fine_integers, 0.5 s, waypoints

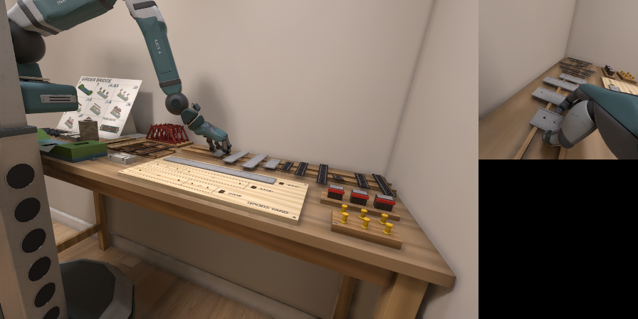R 269 -551 19, 48 -15 -87, -27 -96 1, 24, tips 16 18 125, 15 71 126, 6 44 68. Base. Camera -530 -705 226, 96 10 -27, 12 -99 8
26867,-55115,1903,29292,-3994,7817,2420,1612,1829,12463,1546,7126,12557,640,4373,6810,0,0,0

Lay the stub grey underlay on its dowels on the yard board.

26653,-56393,5820,29289,-3990,7771,920,1579,2357,12362,1545,6741,12461,639,4371,6699,67,0,-4
